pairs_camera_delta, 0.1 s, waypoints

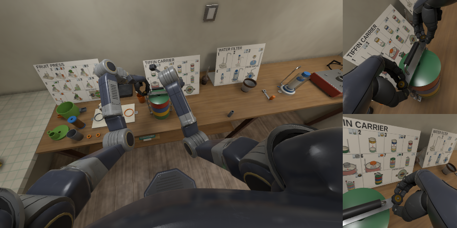R 1 -148 690, -19 42 89, 56 -70 45, 22, tips 12 28 124, 24 65 125, 6 65 126, -9 40 60, -21 40 55. L -158 -129 676, 18 62 76, -56 70 -44, 21, tips 17 -29 124, 24 -65 125, 6 -66 125, -9 -40 60, -21 -39 54. Base. Camera 744, 0 -54 -84

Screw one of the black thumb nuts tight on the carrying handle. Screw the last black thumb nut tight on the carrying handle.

R: position x=+1 y=+0 z=-1 rotation rx=-0.2 ry=+0.1 rz=-0.2 grip=+8 thumb thumb_x=+1 thumb_y=-5 thumb_z=+0 index index_x=+0 index_y=+5 index_z=+0 middle middle_x=+0 middle_y=+4 middle_z=+0 ring ring_x=+0 ring_y=+0 ring_z=+0 little little_x=+0 little_y=+0 little_z=+0 | L: position x=+0 y=+0 z=-1 rotation rx=+0.0 ry=-0.5 rz=-0.5 grip=+7 thumb thumb_x=-1 thumb_y=+3 thumb_z=+0 index index_x=+0 index_y=-3 index_z=+0 middle middle_x=+0 middle_y=-4 middle_z=+0 ring ring_x=+0 ring_y=+0 ring_z=+0 little little_x=+0 little_y=+0 little_z=+0 | base forward=+0 left=+1 turn_left=+0.0
